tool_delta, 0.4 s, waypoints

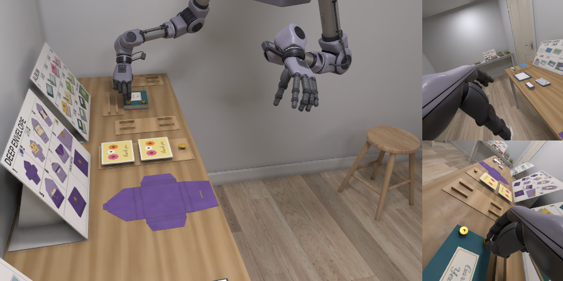R -336 694 1549, -1 100 -1, 9 -1 -100, 5, tips 15 37 124, 21 57 125, 5 57 125, -11 40 66, -27 38 60. L 223 452 989, -24 87 -42, -33 34 88, 96, tips 15 12 123, 26 -105 124, 5 -106 125, -16 -106 122, -40 -102 103. Base. Camera 752, 1 50 86, 100 -3 0

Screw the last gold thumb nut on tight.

R497500501499502399499t500500500i500500500m500500500r500500500l500500499 L500500500 B500500500
